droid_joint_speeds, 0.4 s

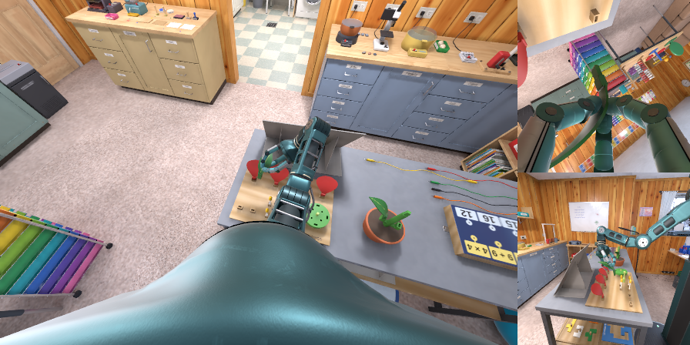R joints 20 38 70 28 -111 -137, 507 -8 203, -33 81 -49, -51 28 81, 1, tips 0 -11 152, 7 4 150, -7 4 150. Torso joints 799. Base. Camera 99 2 819, 53 2 -85, 3 -100 0

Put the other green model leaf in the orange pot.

[0.41, 0.23, -0.09, -0.05, 0.04, 0.19, 1.00, 0.000, 0.000, 0.000, 0.000, 0.000, 0.000, -0.003, 0.000, 0.000, 0.000, 0.000, 0.000, 0.000]
